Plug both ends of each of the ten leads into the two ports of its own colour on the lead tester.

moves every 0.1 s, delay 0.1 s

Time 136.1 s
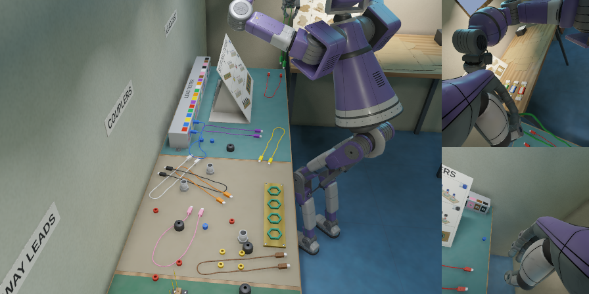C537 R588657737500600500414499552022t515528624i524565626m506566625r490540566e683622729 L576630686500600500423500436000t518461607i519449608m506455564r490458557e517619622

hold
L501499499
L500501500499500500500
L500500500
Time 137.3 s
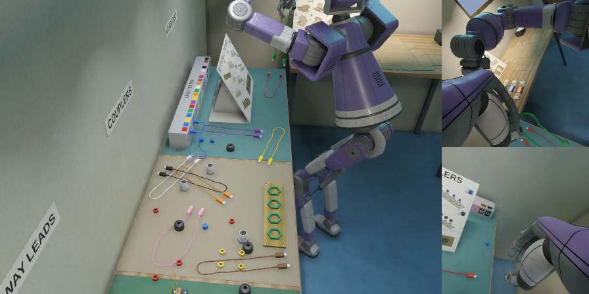C537 R578657731499600500411499546022t515528624i524565626m506566625r490540566e673622730 L570629679500600499426500432000t518461607i519449608m506455564r490458557e515619613

B500517550
B500519558
B500521564
B500524571
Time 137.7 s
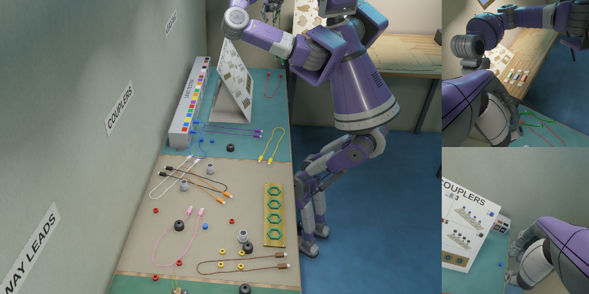C537 R554657716500600500405499531022t515528624i524565626m506566625r490540566e648622730 L554629663500600500438500421000t518461607i519449608m506455564r490458557e511619588

B500526576
B499528581
B499528583
B499529586
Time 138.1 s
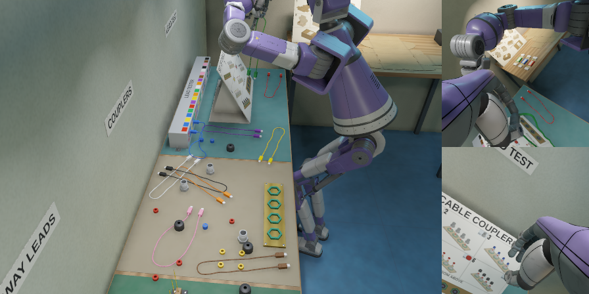C537 R525657687500600500400500509022t515528624i524565626m506566625r490540566e614622722 L537630636500600500457500410000t518461607i519449608m506455564r490458557e511619554

B499529588
B499529586
B499529586
B499528582
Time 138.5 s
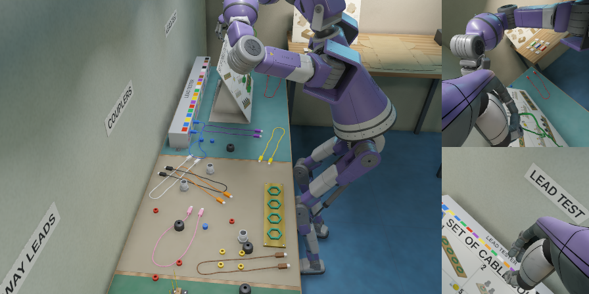C537 R501657649500600500401500484022t515528624i524565626m506566625r490540566e579622705 L526630603500600500481500402000t518461607i519449608m506455564r490458557e521619516

B499526580
B499526578
B500524571
B500522565
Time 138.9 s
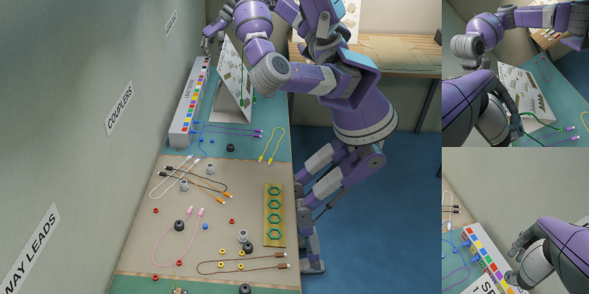C537 R488657611500600500407500463022t515528624i524565626m506566625r490540566e552622683 L523629571500600500503500400000t518461607i519449608m506455564r490458557e538619486

B500520559
B500518553
B500515544
B500512535
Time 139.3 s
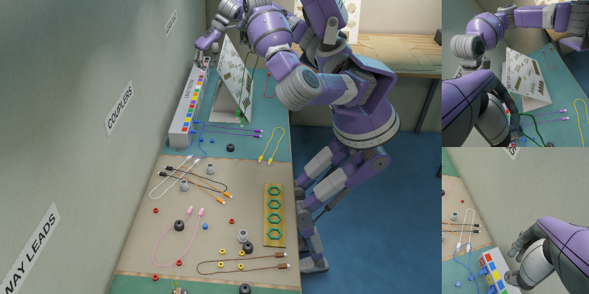C537 R485657584499600500414500449022t515528624i524565626m506566625r490540566e537622665 L525629550500600500518500402000t518461607i519449608m506455564r490458557e553619468

B500509528
B500505518
B500502509
hold
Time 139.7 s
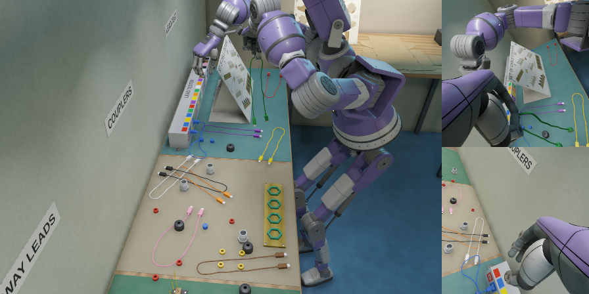C537 R485657574499600500417500444022t515528624i524565626m506566625r490540566e532622657 L527629542500600500524500403000t518461607i519449608m506455564r490458557e559619462

hold
hold
hold
hold
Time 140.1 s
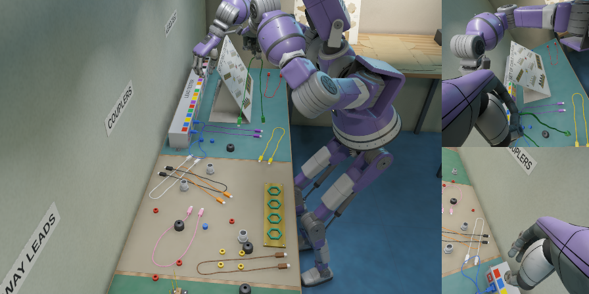C537 R485657574499600500417499444022t515528624i524565626m506566625r490540566e532622658 L527629542500600500524500403000t518461607i519449608m506455564r490458557e559619462

hold
L498503502
L496507503
L492512505
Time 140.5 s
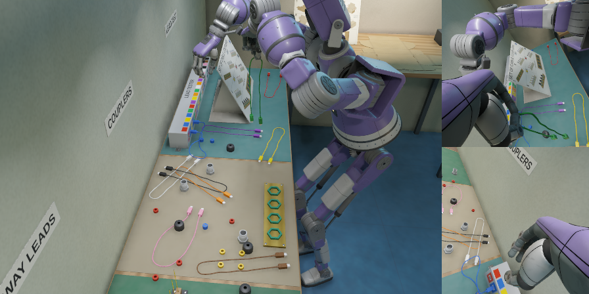C537 R485657574499600500417499444022t515528624i524565626m506566625r490540566e532622658 L526631543501600500524500403000t518461607i519449608m506455564r490458557e558619463

L489517507
L485523510
L483528512
L481532512
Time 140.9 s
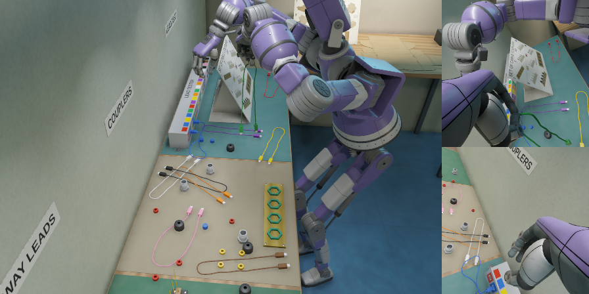C537 R485657574499600500417499444022t515528624i524565626m506566625r490540566e532622658 L521639547501600500524500403000t518461607i519449608m506455564r490458557e555624465

L479537511e490516505
L480538506
L482539500
L486536492
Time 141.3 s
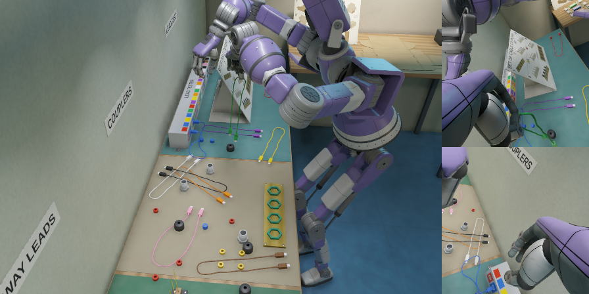C537 R485657574499600500417499444022t515528624i524565626m506566625r490540566e532622658 L513655550501600500524500403000t518461607i519449608m506455564r490458557e551631466

L490535485
L496531477
L501528469e519516478
L505525462e526514474
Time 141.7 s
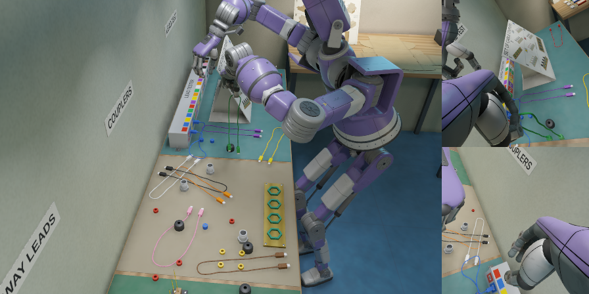C537 R485657574499600500417499444022t515528624i524565626m506566625r490540566e532622658 L510668541501600500524500403000t518461607i519449608m506455564r490458557e556640460

L508523457e530514473
L511523453e534515473
L512523451e535514475
L512523452e537512477
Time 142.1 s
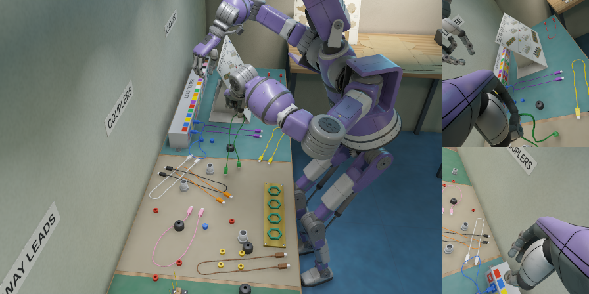C537 R485657574499600500417499444022t515528624i524565626m506566625r490540566e532622658 L514678522500600500524500403000t518461607i519449608m506455564r490458557e569646449

L512525454e537511480
L511527456e536510483
L511531457e532508487
L510534459
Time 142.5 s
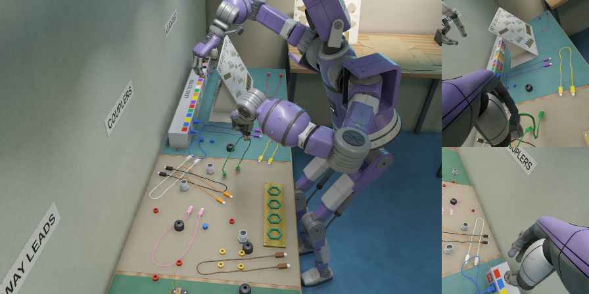C537 R485657574499600500417499444022t515528624i524565626m506566625r490540566e532622658 L519689504500600500524500403000t518461607i519449608m506455564r490458557e583650442

L510536461
L509538465
L508539468
L506541471
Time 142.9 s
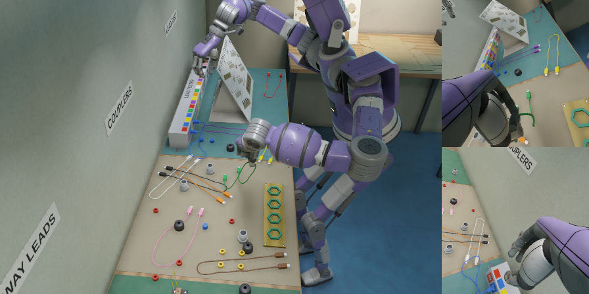C537 R485657574499600500417499444022t515528624i524565626m506566625r490540566e532622658 L522704489501600500524500403000t518461607i519449608m506455564r490458557e593654439

L506541475
L505541480
L505541483
L503538487
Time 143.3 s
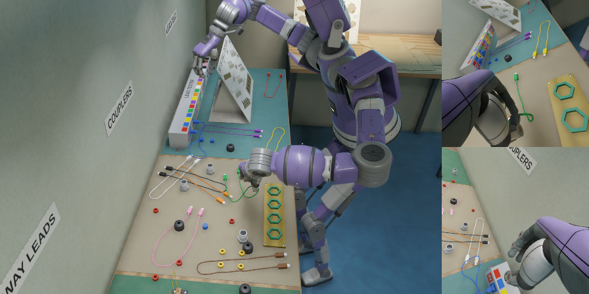C537 R485657574499600500417499444022t515528624i524565626m506566625r490540566e532622658 L525721480501600500524500403000t518461607i519449608m506455564r490458557e596659439

L502535490e499508502
L501529493e497506502
L501524496
L501519498
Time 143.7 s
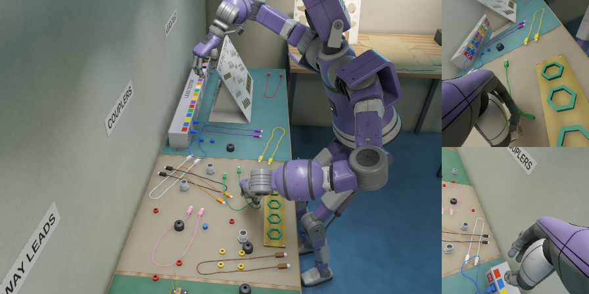C537 R485657574499600500417499444022t515528624i524565626m506566625r490540566e532622658 L525734477501600500524500403000t518461607i519449608m506455564r490458557e595662440

L501515498
L500510499
L500507500
hold
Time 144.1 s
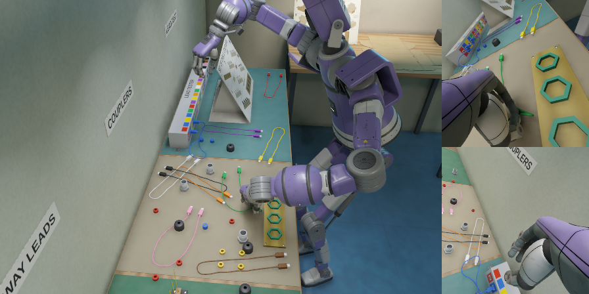C537 R485657574499600500417499444022t515528624i524565626m506566625r490540566e532622658 L525739476501600500524500403000t518461607i519449608m506455564r490458557e595664441

hold
L500501500
hold
hold
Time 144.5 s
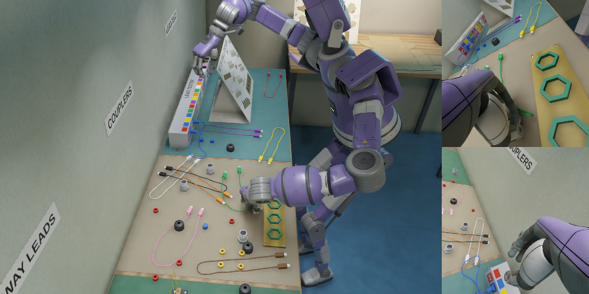C537 R485657574499600500417499444022t515528624i524565626m506566625r490540566e532622658 L525739476501600500524500403000t518461607i519449608m506455564r490458557e595664441

hold
hold
hold
hold
